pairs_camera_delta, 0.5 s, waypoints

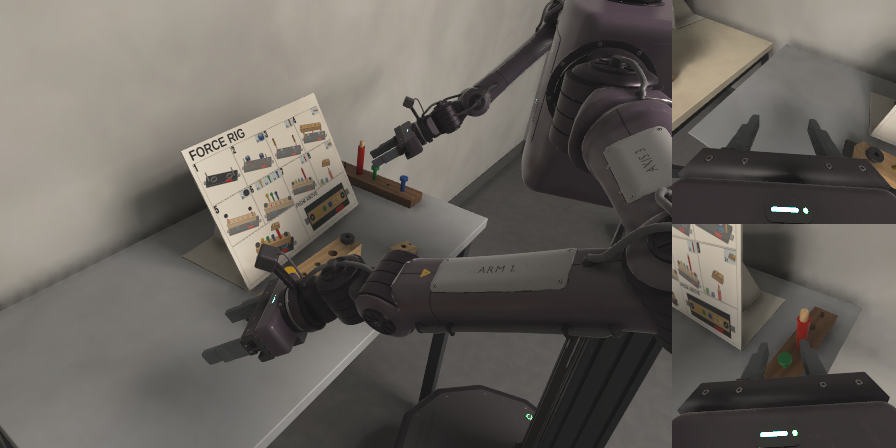R 107 -176 1347, -84 46 28, -3 -55 83, 44. L -154 153 703, -83 36 44, 20 -53 82, 70. Base. Camera 684, 5 -83 -55

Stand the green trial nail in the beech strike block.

R: position x=-2 y=+24 z=+16 rotation rx=-0.1 ry=+0.0 rz=-0.1 | L: position x=+0 y=+0 z=+0 | base forward=+0 left=+0 turn_left=+0.0
